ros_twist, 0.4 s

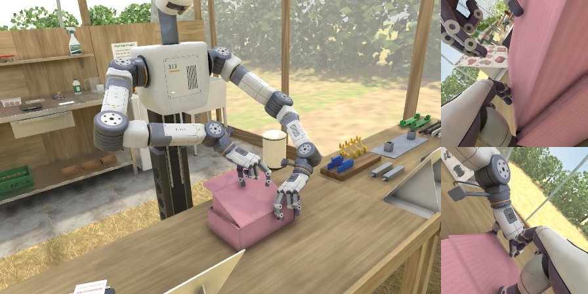R 545 4 162, 18 11 -98, 85 48 21, 74, tips 14 3 124, 24 92 125, 7 92 125, -10 41 66, -21 39 60. L 649 59 62, 30 -24 -92, 1 97 -25, 68, tips 15 -5 124, 23 -88 125, 6 -88 125, -10 -40 66, -21 -39 60. Base. Camera 1262 -624 669, -77 53 -36, 59 81 -7

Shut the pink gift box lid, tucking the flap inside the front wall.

right_twist: {linear: {x: -0.010, y: 0.001, z: -0.012}, angular: {x: 0.00, y: 0.29, z: 0.00}}
right_gripper: {position: 0.075}
right_thumb: {thumb_x: 0.003, thumb_y: 0.001, thumb_z: 0.002}
right_index: {index_x: 0.000, index_y: 0.000, index_z: 0.000}
right_middle: {middle_x: 0.000, middle_y: 0.000, middle_z: 0.000}
right_ring: {ring_x: 0.000, ring_y: 0.000, ring_z: 0.000}
right_little: {little_x: 0.000, little_y: 0.000, little_z: 0.000}
left_twist: {linear: {x: 0.000, y: 0.000, z: 0.000}, angular: {x: 0.00, y: 0.00, z: 0.00}}
left_gripper: {position: 0.068}
left_thumb: {thumb_x: 0.000, thumb_y: 0.000, thumb_z: 0.000}
left_index: {index_x: 0.000, index_y: 0.000, index_z: 0.000}
left_middle: {middle_x: 0.000, middle_y: 0.000, middle_z: 0.000}
left_ring: {ring_x: 0.000, ring_y: 0.000, ring_z: 0.000}
left_little: {little_x: 0.000, little_y: 0.000, little_z: 0.000}
cmd_vel: {linear: {x: 0.000, y: 0.000}, angular: {z: 0.000}}
